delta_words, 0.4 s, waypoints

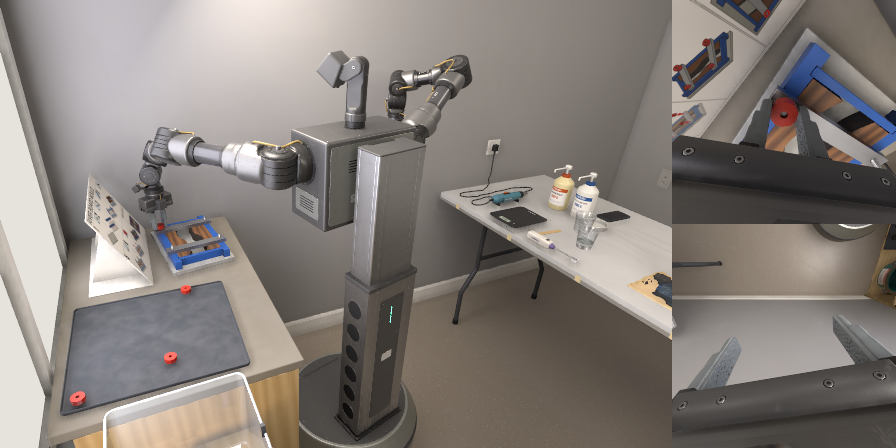R 269 570 1877, 0 100 0, -78 0 -62, 110. L -643 786 1497, 0 100 0, 59 0 81, 29. Base. Camera 869, 2 45 89, 100 -4 0

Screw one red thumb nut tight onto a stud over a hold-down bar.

R right 0 L down 1 cw 54 close 6 B500500500
